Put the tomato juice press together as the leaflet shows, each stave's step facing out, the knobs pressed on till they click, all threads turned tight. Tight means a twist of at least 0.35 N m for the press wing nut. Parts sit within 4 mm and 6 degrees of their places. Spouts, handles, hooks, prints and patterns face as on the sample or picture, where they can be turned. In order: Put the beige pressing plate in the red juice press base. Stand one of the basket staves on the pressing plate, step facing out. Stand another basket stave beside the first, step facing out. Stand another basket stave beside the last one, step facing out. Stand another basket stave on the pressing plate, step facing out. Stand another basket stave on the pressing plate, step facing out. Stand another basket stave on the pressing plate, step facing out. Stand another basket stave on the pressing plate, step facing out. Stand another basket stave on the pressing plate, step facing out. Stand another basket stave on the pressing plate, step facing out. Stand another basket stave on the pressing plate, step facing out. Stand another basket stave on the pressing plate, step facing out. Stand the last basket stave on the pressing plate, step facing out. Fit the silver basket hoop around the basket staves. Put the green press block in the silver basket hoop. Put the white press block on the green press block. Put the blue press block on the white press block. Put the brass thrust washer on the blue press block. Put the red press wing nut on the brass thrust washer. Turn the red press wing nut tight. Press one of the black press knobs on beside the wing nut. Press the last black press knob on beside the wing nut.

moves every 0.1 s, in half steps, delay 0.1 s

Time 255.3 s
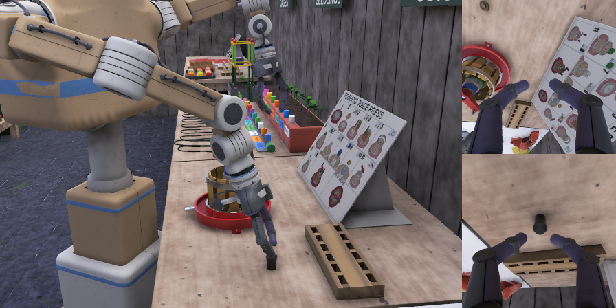C518 R517616461534594493518501598034t500474646i500525647e451519447 L530565575518598489586490549030t500523646i500477646e509481632

R494526500
R494520500t500504500i500495500
Rt500504500i500495500
R497500500t500504500i500495500
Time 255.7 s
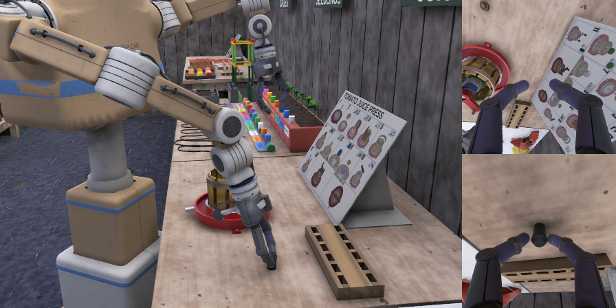C518 R517621462534594493518501598025t500478646i500520647e451523450 L530565575518598489586490549030t500523646i500477646e509481632

Rt500504500i500495500
Rt500499500i500499499
Rt500504498i500492497
Rt500509497i500485494
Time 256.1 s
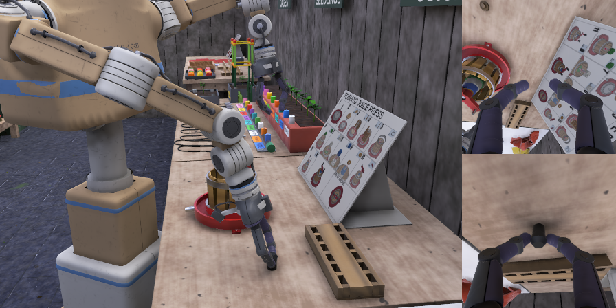C518 R517621462534594493518501598021t500480646i500518647e451524450 L530565575518598489586490549030t500523646i500477646e509481632

R496494498t500514495i500481492
R496480498
R496462501500498500500
R494448514500490500500
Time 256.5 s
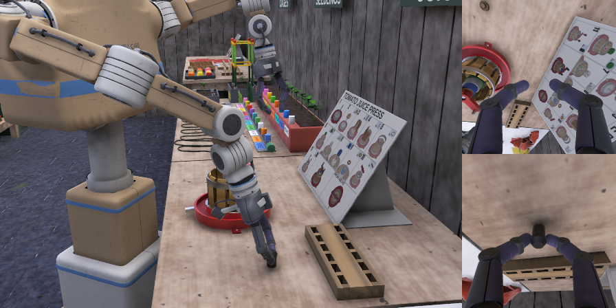C518 R517619462534594493518501598018t500482645i500516646e451522449 L530565575517598489586490549030t500523646i500477646e509481632

R490438531500480500500e506452486
R485426549500470500500
R481416566501462501500
R482412573501458501500
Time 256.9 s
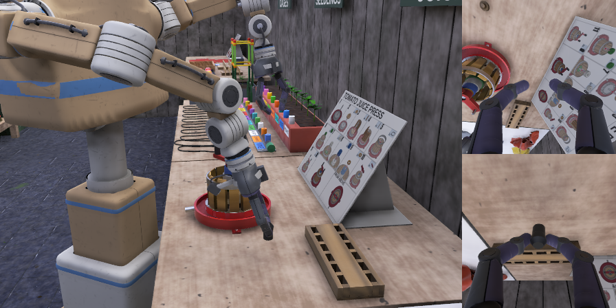C518 R515605470535594499500501600018t500482645i500516646e451512445 L530565575517598489586490549030t500523646i500477646e509482632

R481412574501456501500
R480412577501456501500
R480412577500456500500
R480410577500456500500e506436527
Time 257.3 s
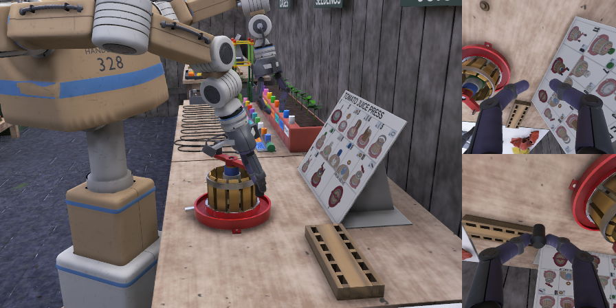C518 R512586487533594510468501595018t500482645i500516646e452499445 L530565575517598489586490549030t500523646i500477646e509482632

R482412576501458501500
R482426567501462501500
R484440563500466500500
R484466560500472500500
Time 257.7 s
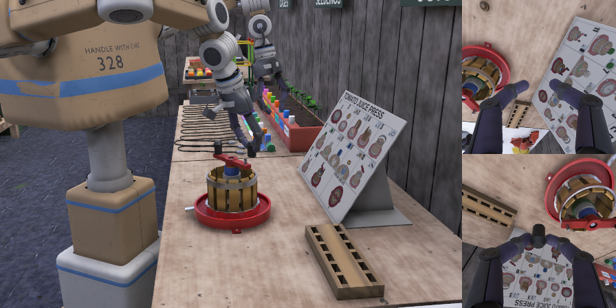C518 R508569503528594519442501581018t500482645i500516646e453487450 L530565575517598489586490549030t500523646i500477646e509481632

R484492557501474501500
R486516553501474501500
R489534542500478500500
R490540525501486499500
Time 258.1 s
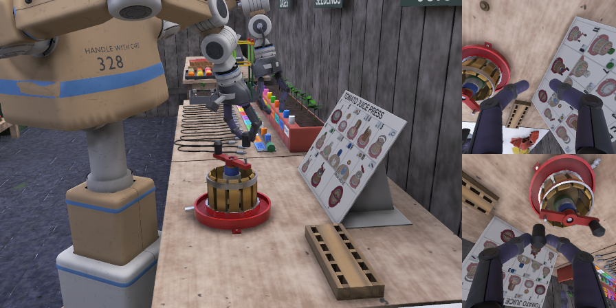C518 R506570515523594525427500568018t500482645i500516646e455485458 L530565575518598489586490549030t500523646i500477646e509481632

R494538511501494499500
R496522501
R496504498500500500500
hold
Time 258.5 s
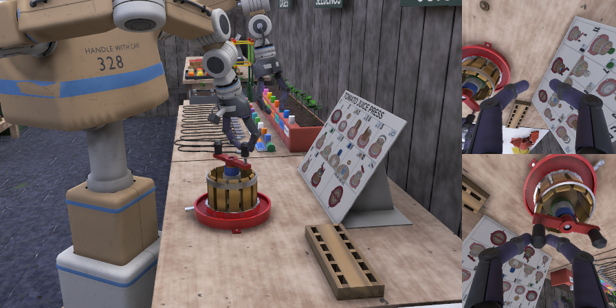C518 R505577518522594526424500565018t500482645i500516646e457491460 L530565575518598489586490549030t500523646i500477646e509481632

hold
R497498500
R497502500500500497500
R499504501499500496500
R499506501
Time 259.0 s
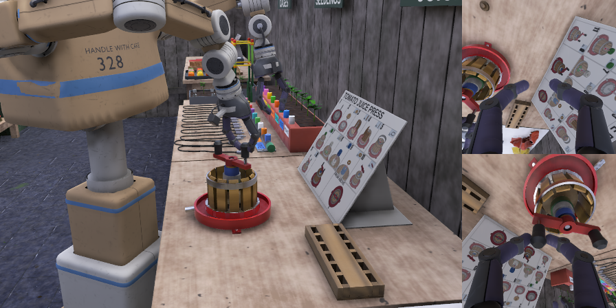C518 R505577518523594526424501565018t500482645i500516646e457491460 L530565575518598489586490549030t500523646i500477646e509481632

R497508500
R496510498
R496508498
R496504498
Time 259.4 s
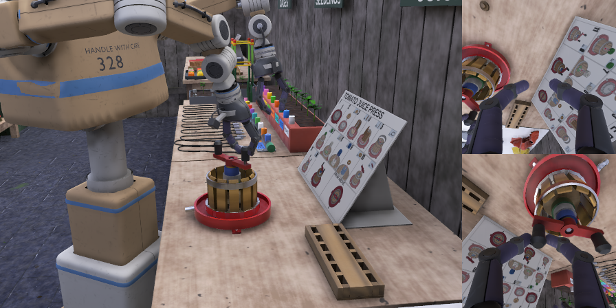C518 R505579518523594525424502565018t500482645i500516646e457492461 L530565575518598489586490549030t500523646i500477646e509481632

hold
hold
R497498500
R497502500t500522490i500470485
R497506500t500531483i500458473
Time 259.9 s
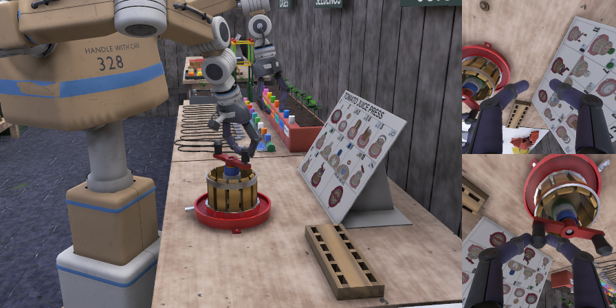C518 R505580518524594525424502565018t500482645i500516646e457493461 L530565575518598489586490549030t500523646i500477646e509481632

R496508498t500531482i500457471
R496508498i500456471
R496508498t500530483
R496512498
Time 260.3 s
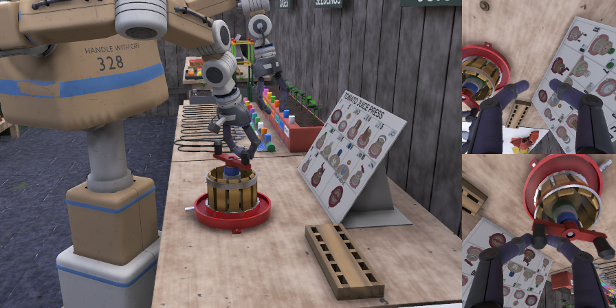C518 R506582518524594525424502565016t500484644i500516646e457494461 L530565575518598489586490549030t500523646i500477646e509481632

R496514498
R494518500
R494522500
R499498499500500500500
